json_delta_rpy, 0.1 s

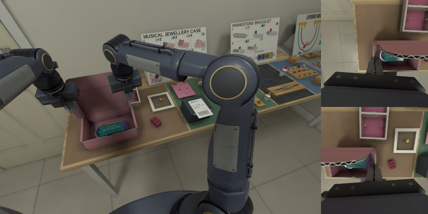R 508 -9 1000, 16 1 -99, 13 -99 1, 2. L 499 209 1000, 16 0 -99, -5 -100 -1, 2. Base. Camera 50 -21 1417, 65 -18 -74, -27 -96 0

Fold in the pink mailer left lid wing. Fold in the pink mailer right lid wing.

{"right": {"position": {"x": -7.7, "y": 1.0, "z": -5.5}, "rotation": {"roll": 0.3, "pitch": -4.6, "yaw": -1.5}, "grip": 0.00}, "left": {"position": {"x": -8.0, "y": -1.2, "z": -5.5}, "rotation": {"roll": 0.1, "pitch": -4.3, "yaw": 1.4}, "grip": 0.00}}
